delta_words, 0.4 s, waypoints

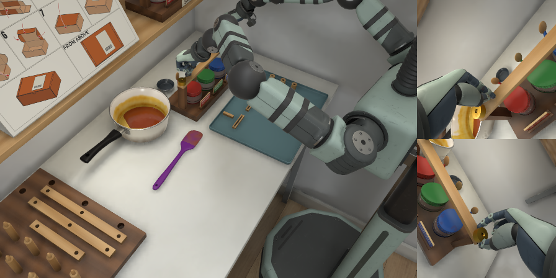R 94 822 1206, 1 100 -1, -96 1 28, 5, tips 0 26 105, 24 51 106, 6 37 58, -8 34 53. L -39 826 1003, -1 100 0, 84 1 -53, 0, tips 7 -42 102, 15 -36 103, 5 -36 62, -8 -34 55. Base. Camera 971, 3 76 65, 100 -3 0

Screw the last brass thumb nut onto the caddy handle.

R right 0 tipaway 0 close 5t513506498i491495497m500500499r500500499 L down 4 near 1 tipaway 0t506506503i499495502m500500500r500500500 B500500500
